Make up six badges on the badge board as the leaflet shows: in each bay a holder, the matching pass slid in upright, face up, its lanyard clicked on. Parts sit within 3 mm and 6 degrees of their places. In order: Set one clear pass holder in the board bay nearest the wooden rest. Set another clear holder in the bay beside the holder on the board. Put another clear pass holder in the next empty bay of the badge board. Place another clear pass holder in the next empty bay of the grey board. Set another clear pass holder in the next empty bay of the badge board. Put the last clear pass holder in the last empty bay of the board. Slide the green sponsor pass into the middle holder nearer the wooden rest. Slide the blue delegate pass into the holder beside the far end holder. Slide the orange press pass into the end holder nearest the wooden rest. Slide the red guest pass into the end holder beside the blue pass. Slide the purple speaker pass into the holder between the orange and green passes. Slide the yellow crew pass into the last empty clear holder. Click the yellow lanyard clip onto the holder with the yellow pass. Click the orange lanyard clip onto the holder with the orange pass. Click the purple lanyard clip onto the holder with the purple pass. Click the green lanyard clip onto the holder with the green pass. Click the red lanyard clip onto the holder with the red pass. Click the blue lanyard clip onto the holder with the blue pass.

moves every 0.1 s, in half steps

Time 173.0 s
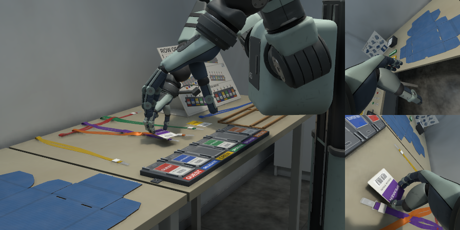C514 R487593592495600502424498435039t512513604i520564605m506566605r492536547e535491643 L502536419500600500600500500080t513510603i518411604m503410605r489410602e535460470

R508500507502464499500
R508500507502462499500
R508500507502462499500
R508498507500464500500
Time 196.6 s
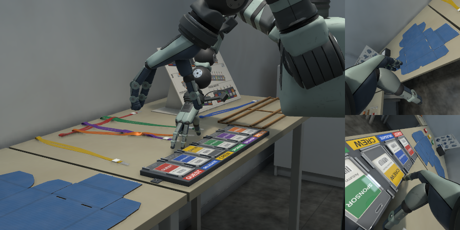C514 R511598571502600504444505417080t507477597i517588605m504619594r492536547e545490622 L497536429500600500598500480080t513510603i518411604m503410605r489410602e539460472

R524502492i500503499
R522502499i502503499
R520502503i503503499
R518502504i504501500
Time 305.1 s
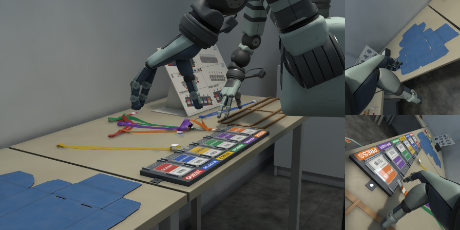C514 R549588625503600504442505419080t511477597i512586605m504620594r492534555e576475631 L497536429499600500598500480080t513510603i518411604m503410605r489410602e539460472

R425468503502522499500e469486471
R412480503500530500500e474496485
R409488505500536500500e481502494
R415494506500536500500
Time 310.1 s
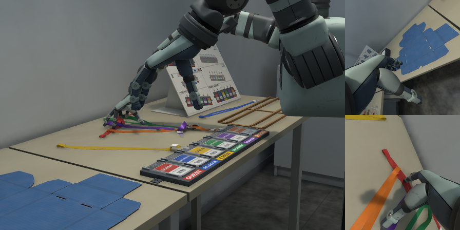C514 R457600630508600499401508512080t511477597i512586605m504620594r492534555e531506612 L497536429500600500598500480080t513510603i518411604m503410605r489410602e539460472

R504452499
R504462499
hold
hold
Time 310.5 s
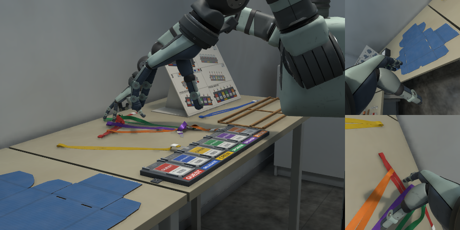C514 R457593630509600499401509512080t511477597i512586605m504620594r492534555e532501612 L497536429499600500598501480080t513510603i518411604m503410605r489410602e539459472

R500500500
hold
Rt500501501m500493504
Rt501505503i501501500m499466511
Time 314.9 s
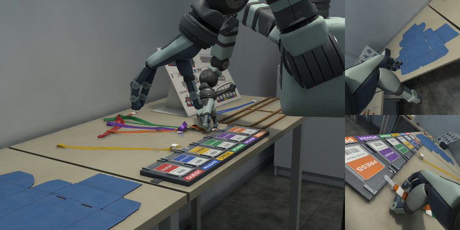C514 R533604620525596486449501414015t514520591i514559591m505537562r492534556e552497633 L497536429499600500598500480080t513510603i518411604m503410605r489410602e539460472

hold
hold
Rt500504500i500497500
Rt500505500i500495500
hold
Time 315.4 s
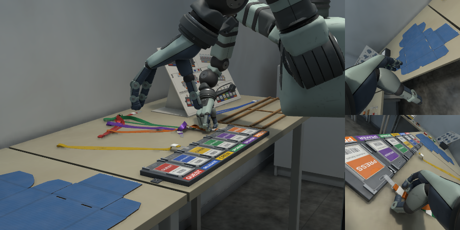C514 R533604620525596486449501414012t514522591i514557591m505537562r492534556e552497633 L497536429499600500598500480080t513510603i518411604m503410605r489410602e539460472

Rt501503500i501495500
Ri501495500
Ri501495500
Rt500498499i500499499
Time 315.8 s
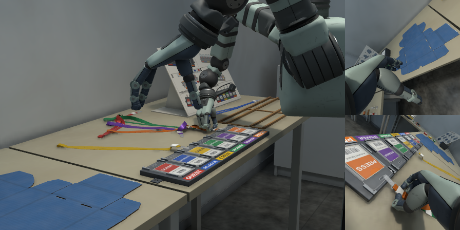C514 R533604620525596486449500414007t515524591i515552592m505537562r492534556e552497633 L497536429500600500598500480080t513510603i518411604m503410605r489410602e539460472

Rt500501498i500498498m500500499r500500498
Rt500503498m500500497
Rt500504499i500497499r500500497
Ri501496499m500500497
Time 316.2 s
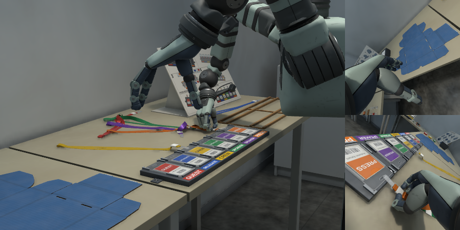C514 R533604620525596486449501414007t515524590i515552591m505537560r492534554e552497633 L497536429500600500598500480080t513510603i518411604m503410605r489410602e539460472

Rt500504499i501494499m500500497r500500498
Rt500505498i501494498r500500498
R502496499t500506497i501493497m500500497r500500498
R502490499
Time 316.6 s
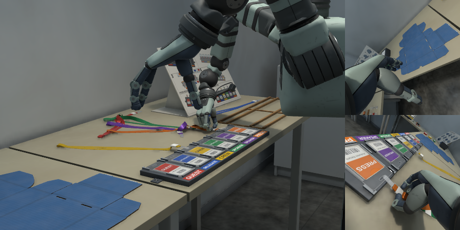C514 R533604620525596486449501414007t515524591i515552592m506537557r492534551e552496633 L497536429500600500598500480080t513510603i518411604m503410605r489410602e539460472

R502484499m500500498r500500498
R502482499m500500498r500500498
R504484499504502505500
R506488501510504513500m500501498r500501498
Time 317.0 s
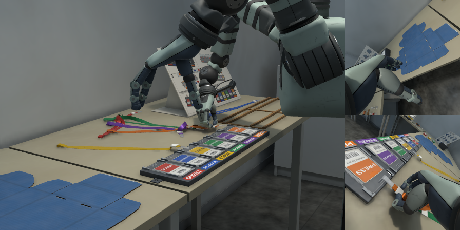C514 R533601620523596487448501414007t515524591i515552592m506537554r492534549e553493632 L497536429500600500598500480080t513510603i518411604m503410605r489410602e539460472

R506490501511506519500
R507492500513506520500
R507494500513506520500
R506494501514506522500r499501499
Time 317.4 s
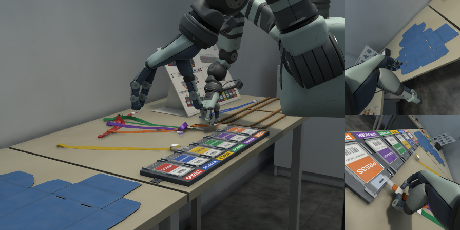C514 R534599620509599495445501417008t515524591i515552592m506538553r492535548e556488631 L497536429499600500598500480080t513510603i518411604m503410605r489410602e539460472

R506494501512504516500
R506496501506502508500
hold
hold
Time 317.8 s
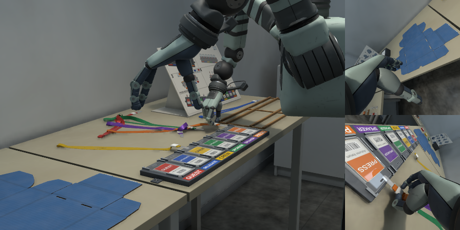C514 R534599621501600500443501418008t515524591i515552592m506538553r491536547e557487631 L497536429500600500598500480080t513510603i518411604m503410605r489410602e539460472

hold
R502500499
hold
R502502499501498504500
R502504499500498507500
R503508500
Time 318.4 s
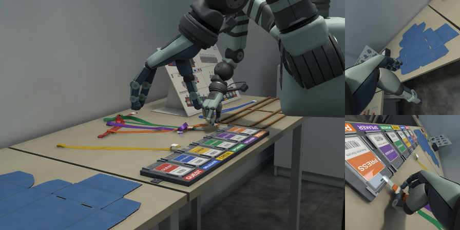C514 R534599621499600500444499417008t515524591i515552592m506538553r491536547e558487632 L497536429500600500598500480080t513510603i518411604m503410605r489410602e539460472

R503510500
R502508499
hold
hold
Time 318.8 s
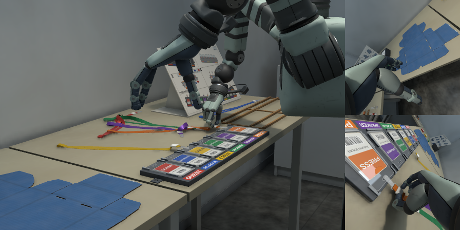C514 R534601621498600500444499417008t514525590i515552592m506538553r491536547e557489633 L497536429499600500598500480080t513510603i518411604m503410605r489410602e539460472

hold
R502494499507504510500
R503492498512506516500
R503496498510504513500
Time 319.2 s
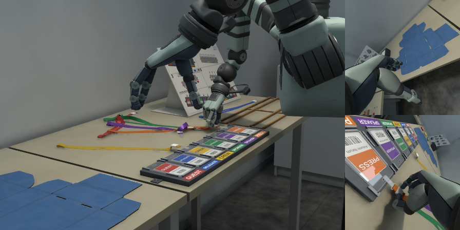C514 R534600621493600504442499419008t514525590i515552592m506538553r491536547e559487632 L497536429500600500598500480080t513510603i518411604m503410605r489410602e539460472

R503504498
R502506499
hold
hold
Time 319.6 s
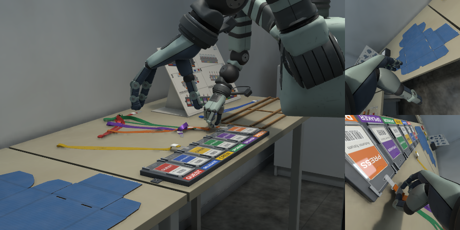C514 R534601621491599506442499419007t514525590i515552592m506538553r491536547e559488633 L497536429500600500598500480080t513510603i518411604m503410605r489410602e539460472

hold
R503494498506506511500
R503492498511508519500
R504496499509506516500
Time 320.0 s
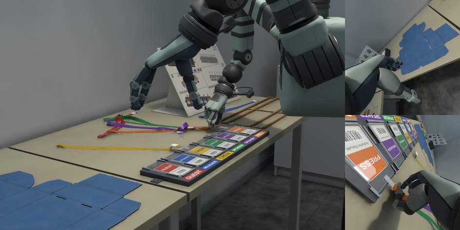C514 R534600621484598510439498421007t514525590i515552592m506538553r491536547e561488634 L497536429500600500598500480080t513510603i518411604m503410605r489410602e539460472

R502504499
hold
hold
Rt502506498
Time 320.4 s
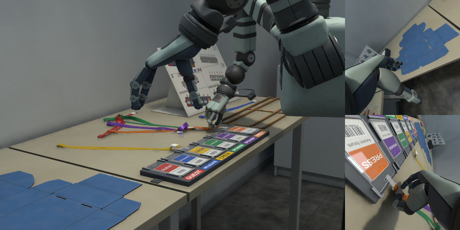C514 R534601621482598512438498421007t513525590i515552592m506538553r491536547e562489635 L497536429500600500598500480080t513510603i518411604m503410605r489410602e539460472

hold
Rt502504498i501494497
Rt500502499i500498499
Rt500499500i500501500
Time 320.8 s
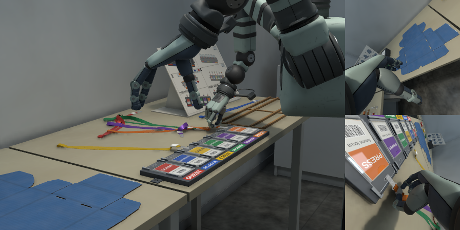C514 R534601621482598512438498421008t513525590i515552592m506538553r491536547e562488635 L497536429500600500598500480080t513510603i518411604m503410605r489410602e539460472

hold
Rt500498500i500501500
Rt500498500i500502500
Rt500496500i499505500m500499503r500499503
